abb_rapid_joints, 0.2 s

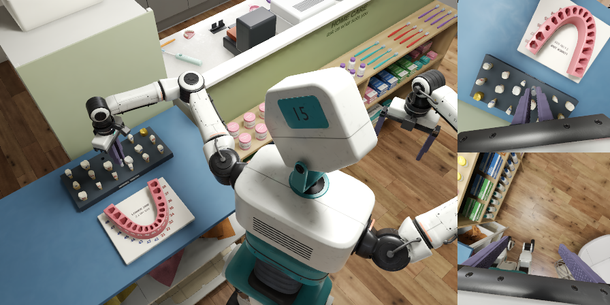R joints 131 35 -103 97 -56 97 -120, 412 -155 293, 0 0 -100, 0 -100 0, 128. L joints 106 50 73 96 80 93 138, -18 669 152, 0 2 -100, -96 -28 -1, 14. Torso joints 387. Base. Camera -471 -140 1235, 50 35 -79, 54 -84 -4
T_ROB_R: MoveAbsJ [131.2,35.2,-103.1,97.4,-55.8,97.4,-119.5], vmax, fine, tool0;
T_ROB_R: g_MoveTo 128.0;
T_ROB_L: MoveAbsJ [105.9,50.1,72.7,96.4,80.3,93.3,138.2], vmax, fine, tool0;
T_ROB_L: g_MoveTo 13.9;
Set_torso [386.7];
Set_base [0.0,0.0,0.0];

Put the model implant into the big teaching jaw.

T_ROB_R: MoveAbsJ [131.2,35.3,-103.1,97.4,-55.7,97.4,-119.5], vmax, fine, tool0;
T_ROB_L: MoveAbsJ [104.0,45.7,72.5,110.0,78.3,93.4,140.0], vmax, fine, tool0;
T_ROB_L: g_MoveTo 0.0;
